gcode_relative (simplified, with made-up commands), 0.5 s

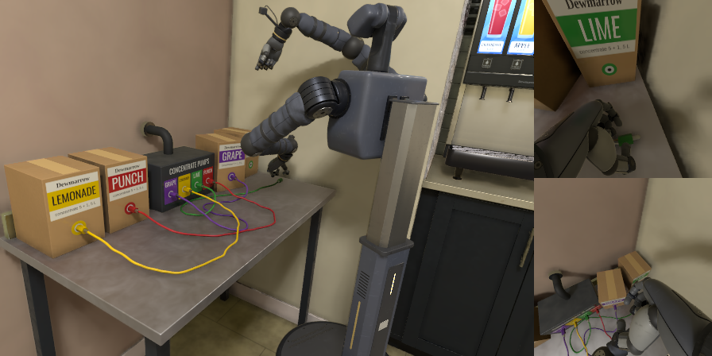R 455 228 543, -8 54 -84, 89 -34 -30, 16, tips 16 25 106, 17 68 108, 6 43 74, -10 40 66, -22 39 60. L 578 -16 37, 15 -49 -86, -76 -61 22, 19, tips 17 -22 106, 17 -69 108, 6 -43 74, -10 -40 66, -21 -39 60. Base. Camera -729 903 523, 80 -52 -30, -52 -85 8

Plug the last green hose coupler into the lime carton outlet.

T1 G91 G1 X0.0 Y0.0 Z0.0 A0.0 B0.0 C0.0 S15.2
T2 G91 G1 X-16.0 Y3.3 Z-1.7 A5.6 B-7.5 C-7.8 S10.5
T2 M100 (thumb) -0.4 -4.7 -1.3
T2 M100 (index) 0.5 4.3 -0.9
T2 M100 (ring) 0.0 -0.6 -1.0
T2 M100 (little) 0.6 0.1 -0.9
